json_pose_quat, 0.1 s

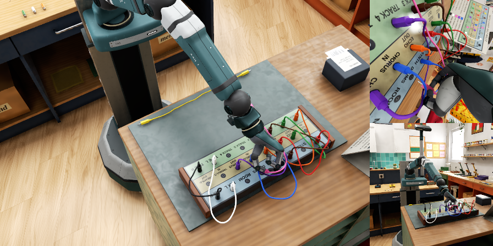R 808 226 108, 63 -39 -68, 34 92 -21, 1, tips 18 35 106, 18 57 108, 7 45 63. Base. Camera 1245 -135 1147, -56 16 -81, 38 92 -7
{"arm": {"position": [0.808, 0.226, 0.108], "rotation": [0.368, 0.123, 0.907, -0.164], "gripper": 0.001, "thumb": [0.018, 0.035, 0.106], "index": [0.018, 0.057, 0.108], "middle": [0.007, 0.045, 0.063]}, "base": [0.000, 0.000, 0.000]}

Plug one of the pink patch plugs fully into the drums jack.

{"arm": {"position": [0.811, 0.225, 0.097], "rotation": [0.370, 0.121, 0.906, -0.165], "gripper": 0.000, "thumb": [0.018, 0.045, 0.101], "index": [0.020, 0.045, 0.101]}}
